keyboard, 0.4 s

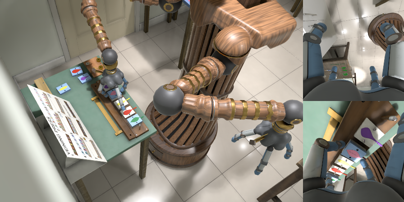R -147 1328 951, 3 100 -6, 90 0 43, 76, tips 0 -48 179, 145 0 158, 0 48 179, -145 0 159. L 514 1039 483, 0 100 0, -95 0 32, 195, tips 0 110 179, 110 0 179, 0 -110 179, -110 0 179. Camera 1383, 5 83 56, 100 -6 0

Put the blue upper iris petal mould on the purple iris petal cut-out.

R> a46 r20 w12 i1 x1 ring -1 0 -2
